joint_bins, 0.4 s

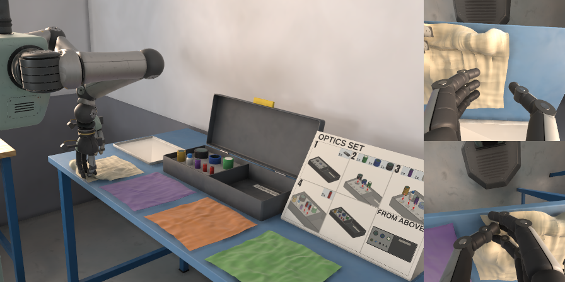R joints 92 7 -117 125 -67 -13 119, 301 -23 27, -1 0 -100, 8 100 0, 0, tips 0 -2 142, 23 -1 144, 0 14 148, -23 -1 143. L joints 99 29 -117 124 -66 -5 86, 395 122 65, -1 -1 -100, 8 100 -1, 52, tips 0 36 145, 23 -34 147, 0 -34 146, -23 -34 146. Torso joints 789. Base. Camera -426 -1441 647, 66 69 -30, 73 -69 2

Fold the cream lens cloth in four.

130 128 130 130 127 130 130 0 128 128 128 128 128 128 128 128 128 128 128 128 122 118 121 113 137 125 122 106 128 128 128 128 128 128 128 128 128 128 128 128 124 128 128 128
